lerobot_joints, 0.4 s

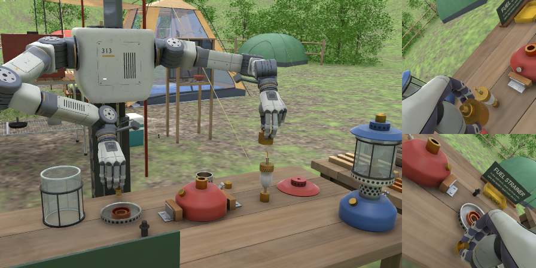R joints 77 32 -119 127 -162 83 -67, 420 -86 53, 7 0 -100, 100 0 7, 4, tips 15 32 124, 21 55 126, 4 48 125, -13 47 122, -28 49 109. L joints 54 76 -54 106 76 -56 12, 544 378 209, 0 -1 -100, -96 29 0, 40, tips 15 -17 124, 24 -72 125, 5 -72 125, -10 -43 56, -22 -42 51. Torso joints 699. Base. Camera 1548 -340 524, -87 42 -26, 43 90 2
{"right_j1.pos": 76.9, "right_j2.pos": 32.5, "right_j3.pos": -119.3, "right_j4.pos": 127.2, "right_j5.pos": -162.2, "right_j6.pos": 83.2, "right_j7.pos": -66.6, "right_grip.pos": 5, "right_thumb_x.pos": 14.8, "right_thumb_y.pos": 32.1, "right_thumb_z.pos": 124.1, "right_index_x.pos": 21.2, "right_index_y.pos": 55.1, "right_index_z.pos": 125.6, "right_middle_x.pos": 4.0, "right_middle_y.pos": 47.8, "right_middle_z.pos": 124.8, "right_ring_x.pos": -12.6, "right_ring_y.pos": 47.4, "right_ring_z.pos": 121.9, "right_little_x.pos": -27.9, "right_little_y.pos": 49.3, "right_little_z.pos": 109.3, "left_j1.pos": 53.6, "left_j2.pos": 76.4, "left_j3.pos": -54.0, "left_j4.pos": 106.2, "left_j5.pos": 75.5, "left_j6.pos": -55.9, "left_j7.pos": 12.0, "left_grip.pos": 42, "left_thumb_x.pos": 14.6, "left_thumb_y.pos": -17.3, "left_thumb_z.pos": 124.4, "left_index_x.pos": 24.0, "left_index_y.pos": -72.3, "left_index_z.pos": 125.3, "left_middle_x.pos": 5.4, "left_middle_y.pos": -72.0, "left_middle_z.pos": 125.4, "left_ring_x.pos": -10.1, "left_ring_y.pos": -43.2, "left_ring_z.pos": 55.7, "left_little_x.pos": -22.1, "left_little_y.pos": -42.0, "left_little_z.pos": 50.7, "t1.pos": 698.8, "forward.pos": 0.0, "left.pos": 0.0, "turn_left.pos": 0.0}

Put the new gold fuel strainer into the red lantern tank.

{"right_j1.pos": 83.5, "right_j2.pos": 25.6, "right_j3.pos": -112.6, "right_j4.pos": 120.5, "right_j5.pos": -150.5, "right_j6.pos": 78.3, "right_j7.pos": -75.4, "right_grip.pos": 0, "right_thumb_x.pos": 15.8, "right_thumb_y.pos": 39.7, "right_thumb_z.pos": 122.2, "right_index_x.pos": 20.7, "right_index_y.pos": 48.3, "right_index_z.pos": 123.3, "right_middle_x.pos": 4.1, "right_middle_y.pos": 46.7, "right_middle_z.pos": 124.2, "right_ring_x.pos": -12.6, "right_ring_y.pos": 47.4, "right_ring_z.pos": 121.9, "right_little_x.pos": -27.8, "right_little_y.pos": 49.2, "right_little_z.pos": 109.3, "left_j1.pos": 53.6, "left_j2.pos": 76.4, "left_j3.pos": -54.0, "left_j4.pos": 106.2, "left_j5.pos": 75.6, "left_j6.pos": -55.9, "left_j7.pos": 12.0, "left_grip.pos": 26, "left_thumb_x.pos": 16.8, "left_thumb_y.pos": -40.3, "left_thumb_z.pos": 119.3, "left_index_x.pos": 22.3, "left_index_y.pos": -60.4, "left_index_z.pos": 123.2, "left_middle_x.pos": 6.1, "left_middle_y.pos": -62.3, "left_middle_z.pos": 122.2, "left_ring_x.pos": -10.2, "left_ring_y.pos": -43.4, "left_ring_z.pos": 55.6, "left_little_x.pos": -21.6, "left_little_y.pos": -41.6, "left_little_z.pos": 51.1, "t1.pos": 698.8, "forward.pos": 0.0, "left.pos": 0.0, "turn_left.pos": 0.0}
